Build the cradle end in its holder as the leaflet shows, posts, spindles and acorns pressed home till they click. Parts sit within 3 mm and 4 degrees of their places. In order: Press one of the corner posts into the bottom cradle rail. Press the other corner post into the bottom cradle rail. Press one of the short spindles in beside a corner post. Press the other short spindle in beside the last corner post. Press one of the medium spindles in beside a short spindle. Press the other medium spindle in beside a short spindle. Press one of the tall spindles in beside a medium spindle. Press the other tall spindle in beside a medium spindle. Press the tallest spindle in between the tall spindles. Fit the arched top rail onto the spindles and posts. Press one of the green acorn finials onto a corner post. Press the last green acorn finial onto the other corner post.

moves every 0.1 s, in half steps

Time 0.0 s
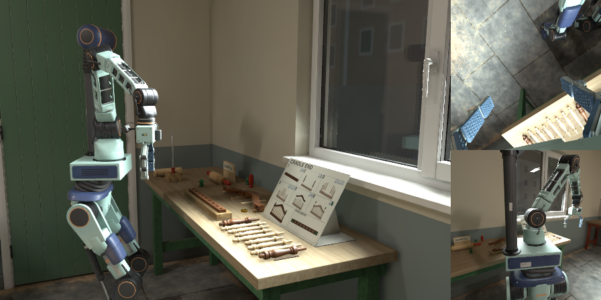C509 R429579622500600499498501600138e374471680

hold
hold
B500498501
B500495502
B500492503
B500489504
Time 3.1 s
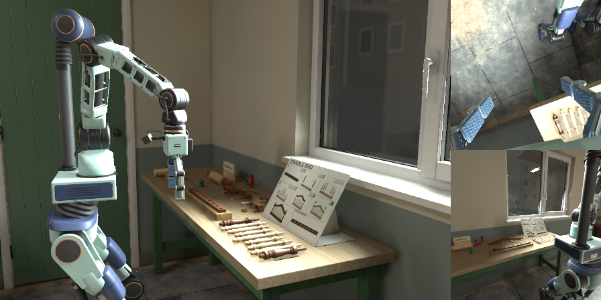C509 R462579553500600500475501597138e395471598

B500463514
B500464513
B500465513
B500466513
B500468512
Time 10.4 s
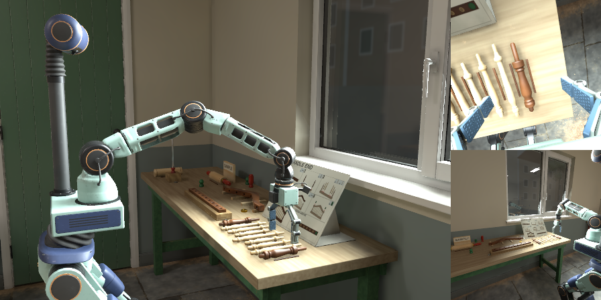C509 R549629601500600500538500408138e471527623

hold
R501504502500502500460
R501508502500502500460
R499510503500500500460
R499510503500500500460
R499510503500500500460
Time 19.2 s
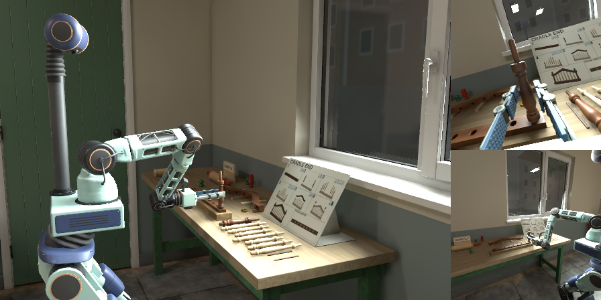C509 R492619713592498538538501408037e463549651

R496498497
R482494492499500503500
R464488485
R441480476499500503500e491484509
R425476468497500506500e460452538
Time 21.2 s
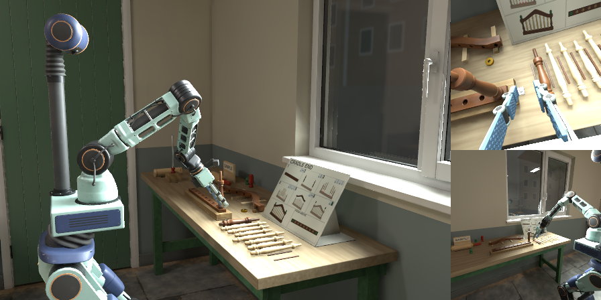C509 R497624694552583521537500407037e464509614

R537514489487500535500
R538514486487500535500
R536514487486498533500
R536514487486498533500
R534516488486500533500
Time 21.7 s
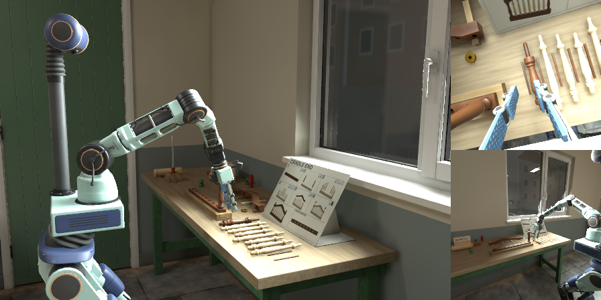C509 R507628690523597510537500407037e469517609

R529514486487500530500
R525512488488498527500
R525510491490498524500
R519510494492500518500
R511506494494500510500
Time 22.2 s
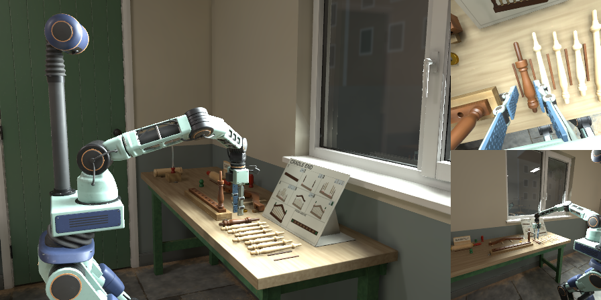C509 R514631688500600500537500407037e475532613

R504502498
hold
hold
R500514500
R501528497
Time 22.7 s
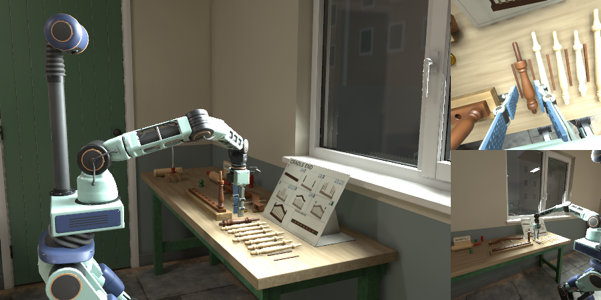C509 R514633687500600500538500407037e475533614

R499532498
R500528500
R501524502
R500522500
R499520498
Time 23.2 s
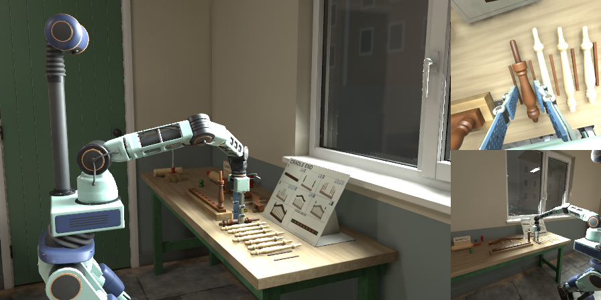C509 R514640687500600500538500407037e476537615

R500518500
R500512500
hold
hold
R500500500502500499463
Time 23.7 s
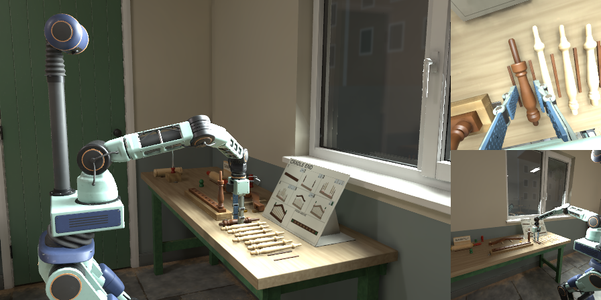C509 R514642687500600500538500407037e476539615

hold
R502500499500500500500
hold
R500500500
hold
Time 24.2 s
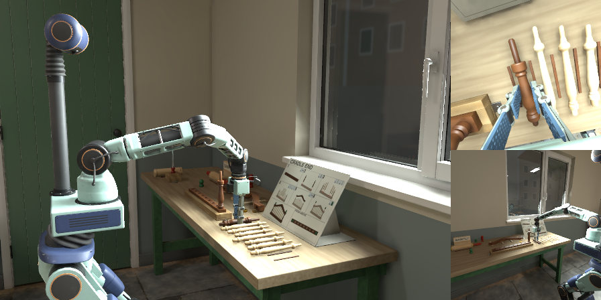C509 R514642687500600500538500407024e476539615

hold
hold
R498480501503500496500
R497458499504500491500
R493434499508500482500e486436467
R483422502510500476500e477418462
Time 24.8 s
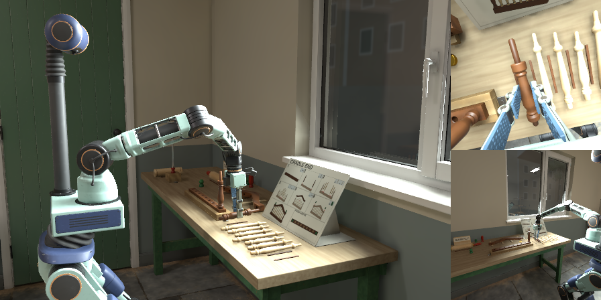C509 R513631687511599505538500407024e475530610

R471430505511500471500
R462448510512500468500
R456460511512500468500
R453460510513500470500
R452462508513500470500e447432511
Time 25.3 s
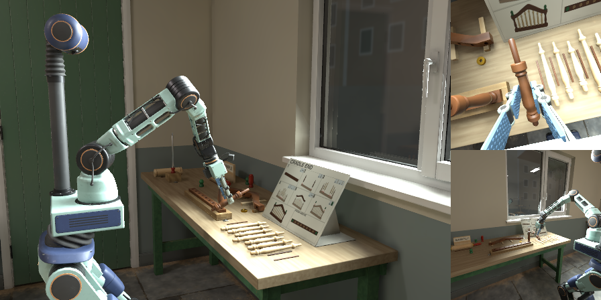C509 R502618690540590517538500407024e462505608

R452462508512500468500e450444516
R453462510514500467500e457456521
R454462512514502467500e469470522
R456462511514502467500
R455462513514500467500
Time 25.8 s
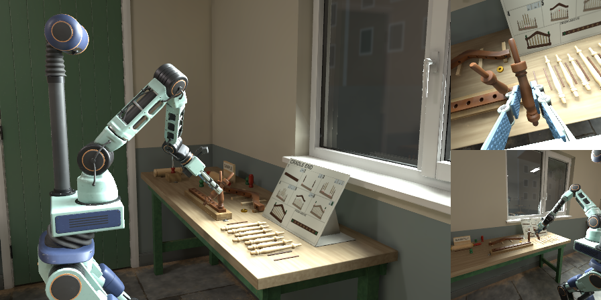C509 R488607693566570527538500407024e452495613

R453462519514500467500
R454464528516498466500
R454468546514496467500
R455474564515496469500
R461484583513494474500
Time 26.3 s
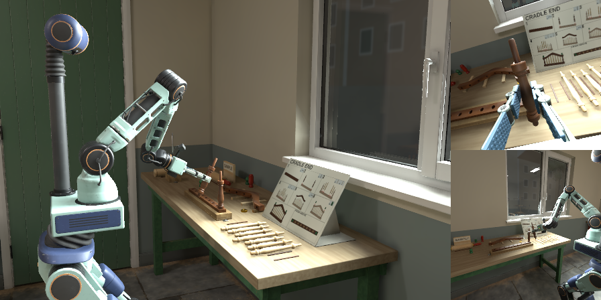C509 R476598705582543538541501409024e450499630

R471494596512490480500
R476500602509488484500
R477504604508488486500
R477504604509488488500
R477504604509486488500
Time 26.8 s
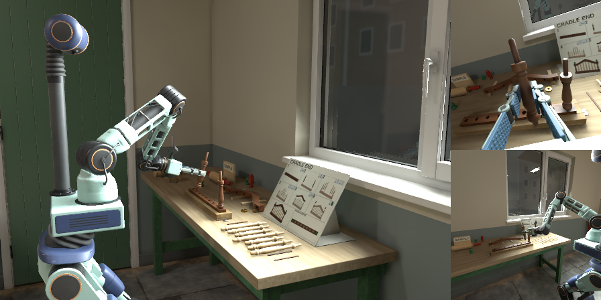C509 R469598733583527549550503413024e447513651

R479504603508486486500
R480504605507486487500
R479504603508488489500
R479502603509488488500
R477504604508486486500
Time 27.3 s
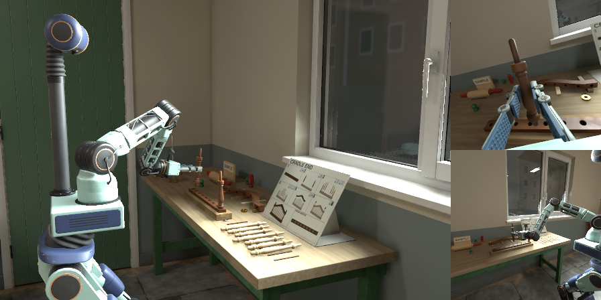C509 R463599762580513559559502419024e440527666

R477504604507486487500
R479506603508486489500
R481510602508488489500
R482520595505490493500
R484528587502492495500
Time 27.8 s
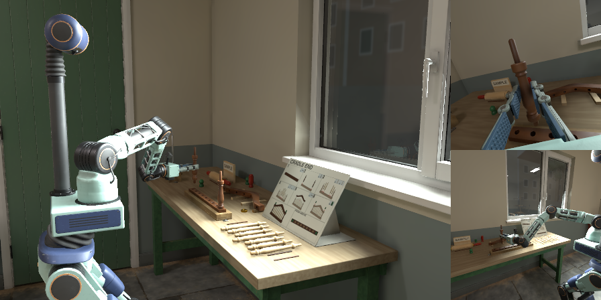C509 R458602789575501566566501425024e430544678

R485536581
R485542572
R488538557500498500500
R494528542
R499514523
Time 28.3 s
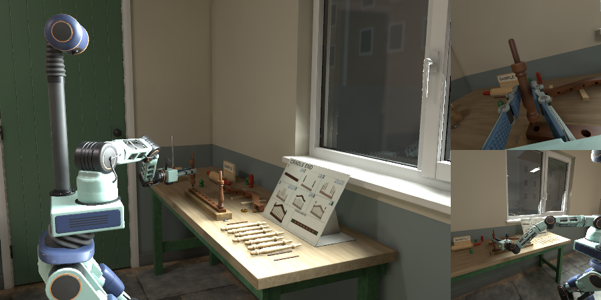C509 R454611805574499567567500426024e416564685

R503504505
R504500500
hold
hold
R502506499502500499500
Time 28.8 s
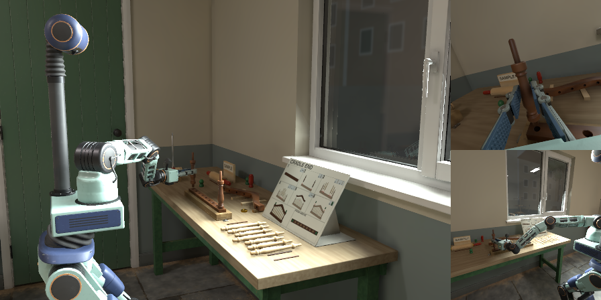C509 R455612805574500567567500426024e416565685

R500512500
R500514500502500499500
R500510500
R500510500
R500510500
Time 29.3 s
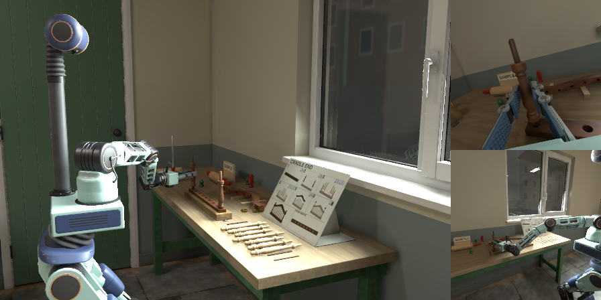C509 R454615805574499567567501426024e414569685

R500516500
R502522499
R500526500
R500524500
R500526500
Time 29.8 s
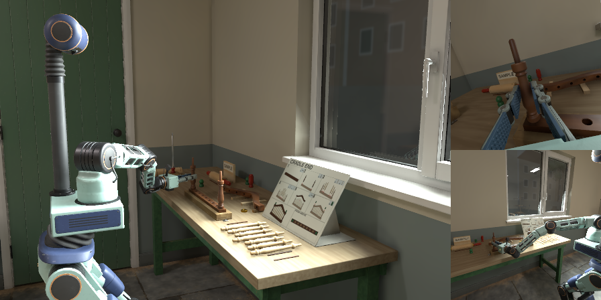C509 R455619805574497567567501426024e412574685

R500532500
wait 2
R500530500
hold
R500528500
R500516500
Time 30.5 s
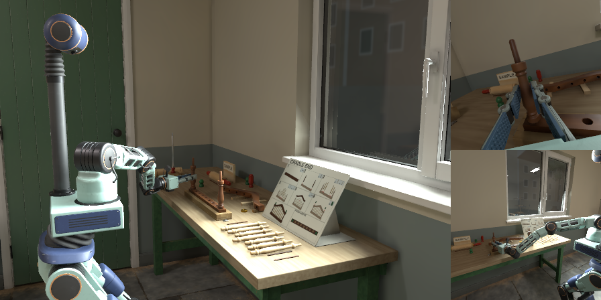C509 R455619805574496567567501426024e411576684

R500504500495500503512
R500502500
hold
hold
hold
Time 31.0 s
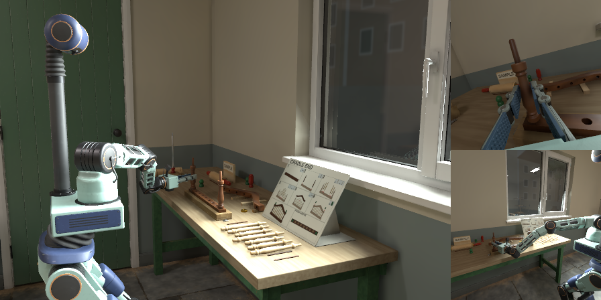C509 R454619805574498567567500426024e412574685

hold
hold
R500498500
R497498499
R486498487499500503500
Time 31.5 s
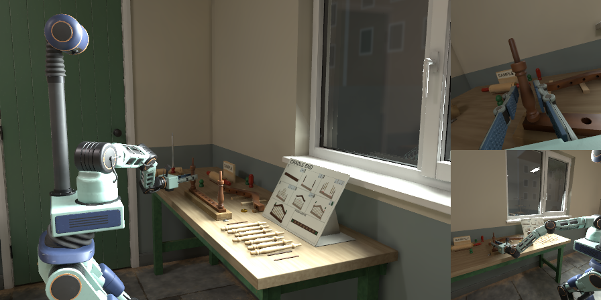C509 R454619805574498567567500426036e412573685

R471496473497500504500
R455490452497502506500
R449490432495502507500
R473492414492504514500
R508496402487506518494
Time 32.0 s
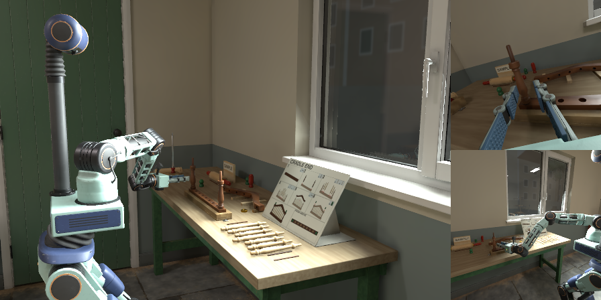C509 R445618787574509566566502425036e422556683

R531496398487506521500e572414460
R539498401485506522500
R542500402485508522500
R543500401486508524500
R543500401486506524500
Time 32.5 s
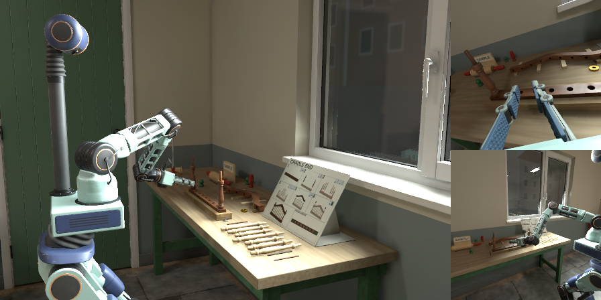C509 R455617760572533560562506422030e441536669

R543500401483506523500
R542502402483506523500
R541500400485508522500
R542500399485508522500
R542500402484506525500
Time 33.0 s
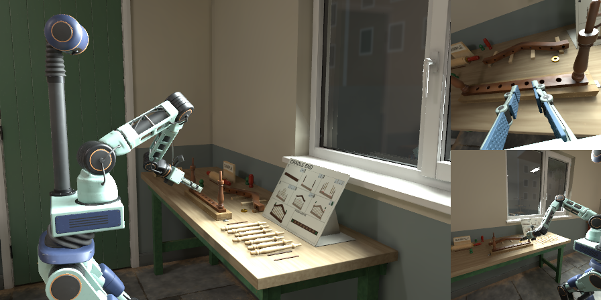C509 R466617733566556551557507418030e454519647

R542500402484506525500
R541500400485506522500
R543502401485506522500
R549504402484506525500
R553506409484504525500
